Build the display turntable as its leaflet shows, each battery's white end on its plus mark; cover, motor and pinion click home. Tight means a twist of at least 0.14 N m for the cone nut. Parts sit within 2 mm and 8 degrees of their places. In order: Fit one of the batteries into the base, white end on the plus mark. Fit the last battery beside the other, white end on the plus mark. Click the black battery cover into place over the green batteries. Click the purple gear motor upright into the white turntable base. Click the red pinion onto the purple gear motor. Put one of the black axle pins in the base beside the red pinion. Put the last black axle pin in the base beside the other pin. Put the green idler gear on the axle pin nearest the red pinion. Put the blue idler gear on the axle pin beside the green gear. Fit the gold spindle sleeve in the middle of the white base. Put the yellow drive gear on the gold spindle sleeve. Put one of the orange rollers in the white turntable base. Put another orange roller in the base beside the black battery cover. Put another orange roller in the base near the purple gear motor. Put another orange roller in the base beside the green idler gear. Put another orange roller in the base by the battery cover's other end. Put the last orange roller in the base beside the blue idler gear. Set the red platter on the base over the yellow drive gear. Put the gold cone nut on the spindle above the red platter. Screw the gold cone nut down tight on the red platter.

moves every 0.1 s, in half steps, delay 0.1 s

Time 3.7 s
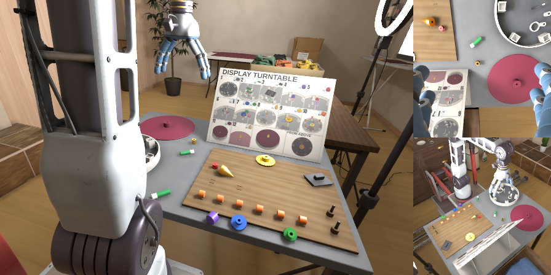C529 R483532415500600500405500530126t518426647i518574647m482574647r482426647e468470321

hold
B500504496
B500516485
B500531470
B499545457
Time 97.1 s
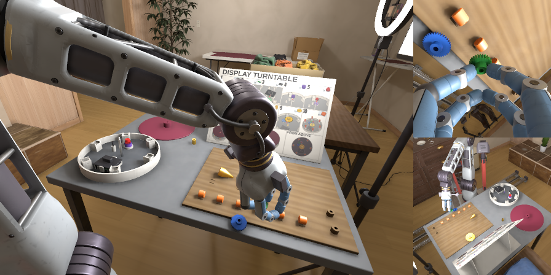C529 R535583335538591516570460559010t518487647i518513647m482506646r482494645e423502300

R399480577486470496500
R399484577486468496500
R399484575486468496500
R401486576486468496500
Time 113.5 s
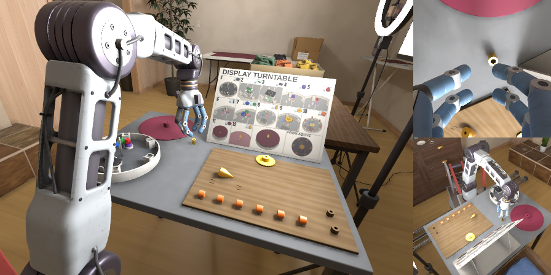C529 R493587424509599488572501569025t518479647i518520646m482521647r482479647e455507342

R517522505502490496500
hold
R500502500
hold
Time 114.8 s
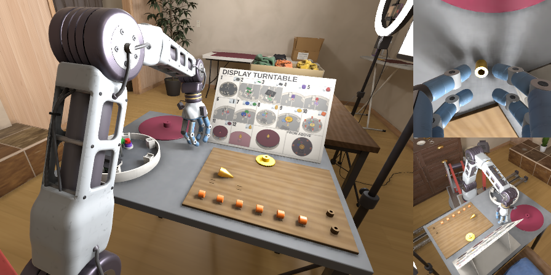C529 R495597425511599490567500574025t518479647i518520646m482521647r482479647e457509345

Rt500502500i500499500m500498500r500502500
Rt500505500i500496500m500495500r500505500
Rm500495500r500505500
Rt500505500i500496500m500495500r500505500
Rt500505500i500496500m500495500r500505500
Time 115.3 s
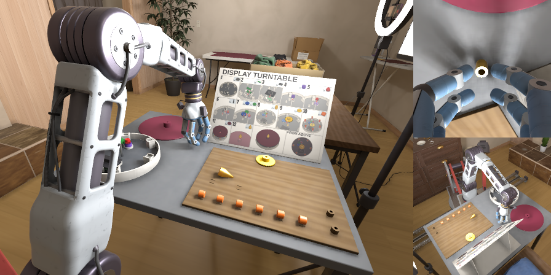C529 R495596425511599491567500574020t518482647i518519646m482518647r482482647e457509345

Rt500505500i500496500m500495500r500505500
Rt500503500i500495500m500495500r500505500
Rt501500500i500501500m500494500r500505500
Ri500501500m500494500r500505500
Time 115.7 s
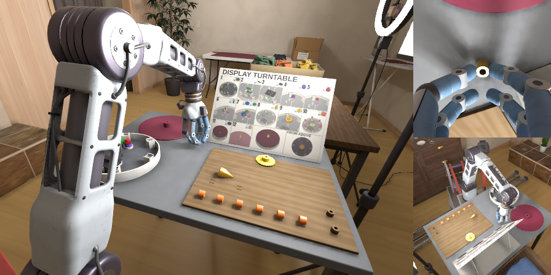C529 R495596425511599491567500574013t518487647i518516647m482513647r482487647e457509345

Rm500494500r500505500
Rt500502499i500498499m500497499
Rt500506498i500492498m500495498r500505498
R500496500t500507497i500491497m500494496r500506496
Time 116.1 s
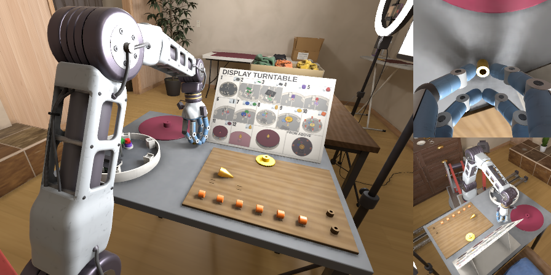C529 R495596425511599491567500574014t519486647i518517647m482507647r482492647e457509345

R494478498500498500500t500506498m500494497
R485456494499494502500
R460438481499480502500
R433430468501466503500
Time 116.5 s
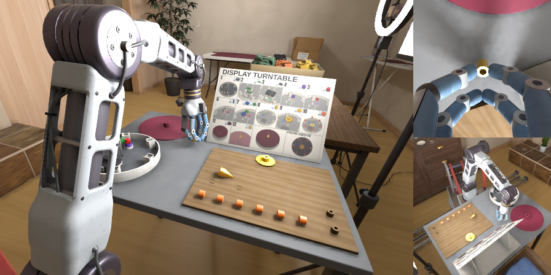C529 R494593424511599491566500575011t519488647i518515647m482506646r482493646e456508343

R411434459501456503500
R400448454501450503500
R393458451500446500500
R392464448500446500500
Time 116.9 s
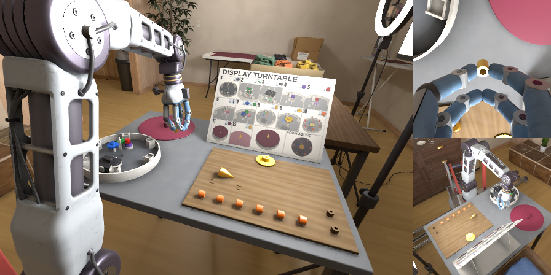C529 R476578416512599495540500592011t519488647i518515647m482506646r482493646e448503328

R391472450499444502500
R391478450500444500500
R393486451500446500500
R400494454500450500500
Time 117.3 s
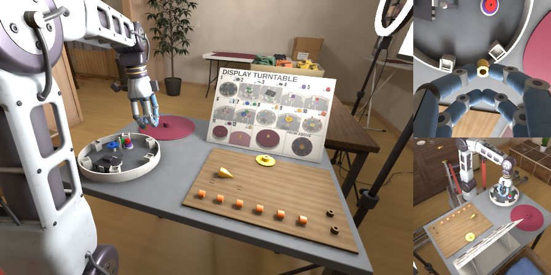C529 R453572406514599501500499600011t519488647i518515647m482506646r482493646e443500311

R432510470500466500500
R466524484500482500500
R487520495
hold
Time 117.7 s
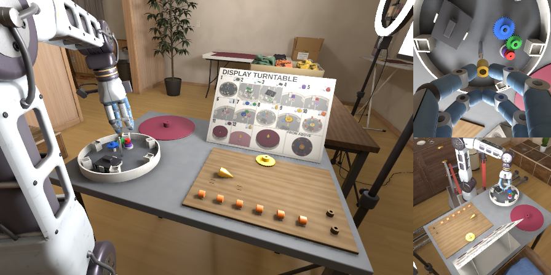C529 R438573399514599505473499596011t519488647i518515647m482506646r482493646e443500302

hold
hold
R500502500
R501506498
R501510498
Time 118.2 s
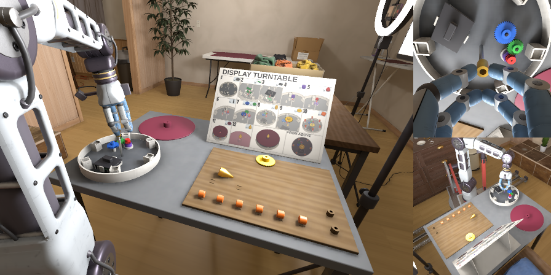C529 R437574399514599505473499596011t519488647i518515647m482506646r482493646e443500302

R501510498
R500510500
R500510500
R499510502
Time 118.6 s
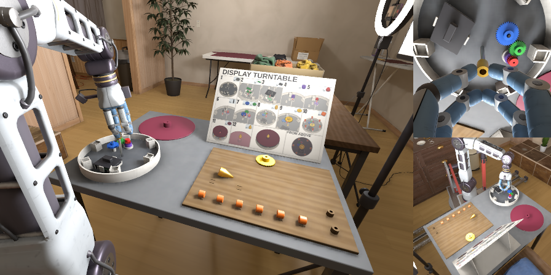C529 R437576398514599505473499596011t519488647i518515647m482506646r482493646e443500302

R500510500
R500508500
hold
hold
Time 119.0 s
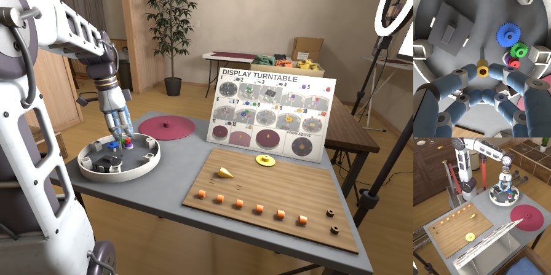C529 R437578398514599505473499596011t519488647i518515647m482506646r482493646e443500303

hold
R500514500
R500530500
R500542500
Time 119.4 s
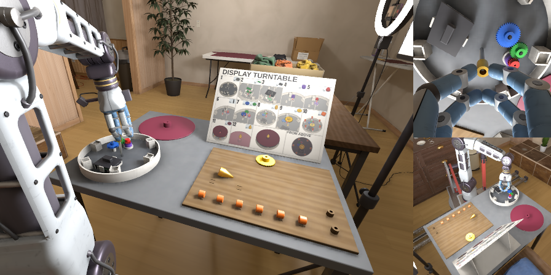C529 R437580398514599505473499596011t519488647i518515647m482506646r482493646e443500303

R500546500
R500544500
R500540500
R500532500
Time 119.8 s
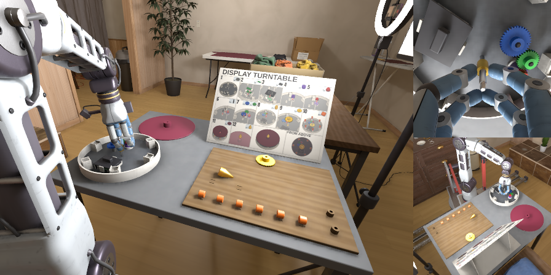C529 R437589398514599504473499596011t519488647i518515647m482506646r482493646e443500305

R500522500
R500510500
hold
hold
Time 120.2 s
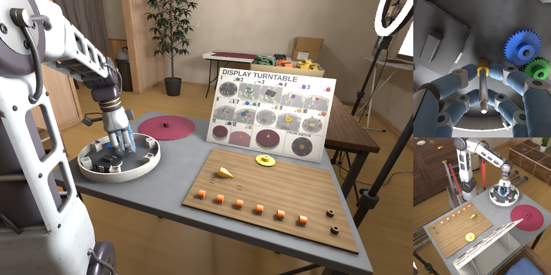C529 R437594398514599505473499596011t519488647i518515647m482506646r482493646e443500307

Rt500504498i500494498m500496498r500504498
Rt500501500i500498500m500499500r500501500
R500500500t500499500i500501500m500501500r500499500
hold
Rt500499500i500501500m500501500r500499500
R500496500t500499500i500501500m500501500r500499500
R500476500t500497500i500503500m500503500r500497500
R503452499t500494500i500506500m500509500r500491500
R518428499t500491500i500509500m500514501r500487501
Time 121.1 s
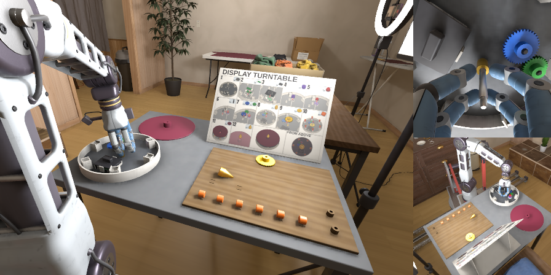C529 R437592398514599505473499596016t519485647i518517647m482508646r482491646e443500306

R539414501t500490500i500511500m500516501r500486501
R573428502498498499500t500494500i500507500
R603452502i500503500r500494500
R619472500498498499500i500499500
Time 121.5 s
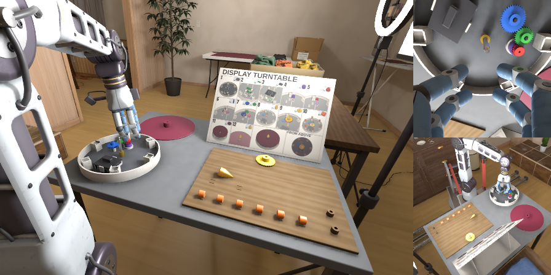C529 R446576399513599505472499596036t519475647i518527647m482523647r482477647e443500302

R623482501500498500500i500498500
R625488502500498500500
R625492502
R627498503499498497500
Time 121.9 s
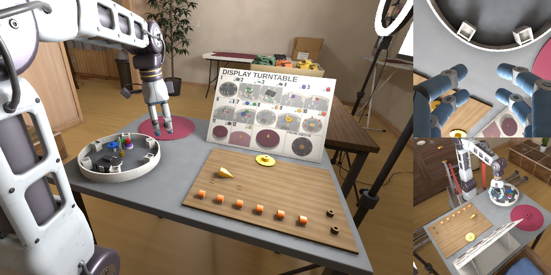C529 R472571399512599504471499596036t519475647i518526647m482526647r482475647e442500304

R627500503
R626504505498498499500
R624506504
R624512504501498498500
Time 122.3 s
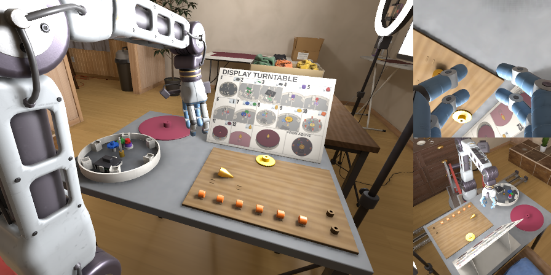C529 R499571399512599504470500595035t519475647i518526647m482526647r482474647e447500313

R625512502501498498500
R625516502498498499500
R624520504498498499500
R621528505
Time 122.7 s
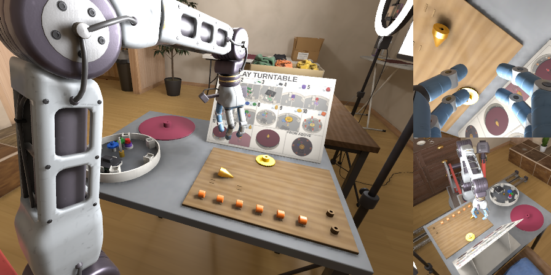C529 R525573399511599504468500595035t519475647i518526647m482526647r482474647e458503324

R618534503501498498500
R608544501
R594550502500498500500
R564550503
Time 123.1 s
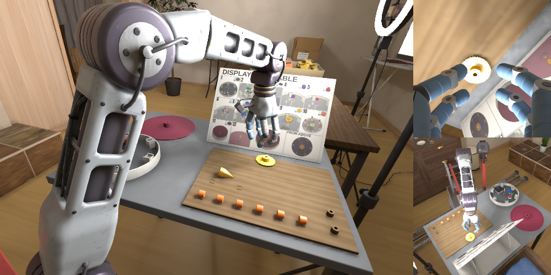C529 R550580400511599504467500594035t519475647i518526647m482526647r482474647e474509334

R532542500
R509524499
hold
hold
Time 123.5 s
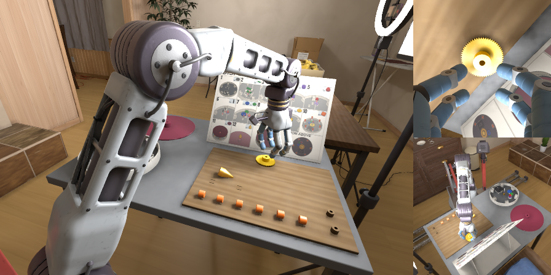C529 R559589400510599504466500594035t519475647i518526647m482526647r482474647e481512337

hold
R500512500
R499524502
R499528502501500498500
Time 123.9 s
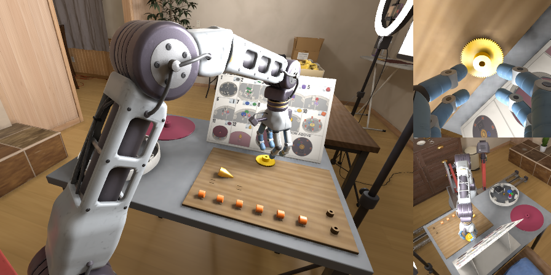C529 R559590400511599504466500594035t519475647i518526647m482526647r482474647e480512337

R500524500
R500514500
hold
hold
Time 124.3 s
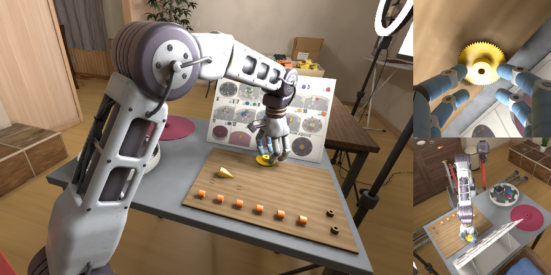C529 R559595400512599504467500594035t519475647i518526647m482526647r482474647e481512338

hold
Rt500505500i500496500m500495500r500504500
Rt500508500i500492500m500492500r500507500
Rt500511500i500489500m500489500r500510500
Rt500506500i500489500m500494500r500511500
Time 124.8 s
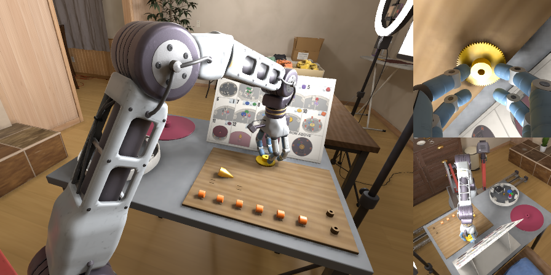C529 R559595400512599504466500594025t519480647i518521647m482521647r482479647e481512338

Rt500501500i500499500m500493500r500505500
Rt500503499i500497499m500498499
Rt500508497i500492497m500494497r500504498
Rt500510497i500488496m500492497r500507497
